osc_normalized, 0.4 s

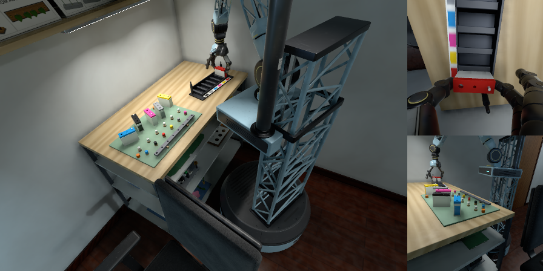R 640 -192 898, 1 0 -100, 98 20 1, 78, tips 0 -54 176, 30 95 176, 0 47 178, -30 95 176. Base. Camera -406 684 1606, 60 -38 -70, -61 -79 -9

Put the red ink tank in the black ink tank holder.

[0.003, -0.002, -0.010, 0.000, 0.000, 0.000, 0.14, 0.000, -0.191, 0.033, 0.000, 0.000, 0.000, 0.000, 0.269, 0.081, 0.000, 0.000, 0.000, 0.000, 0.000, 0.000]
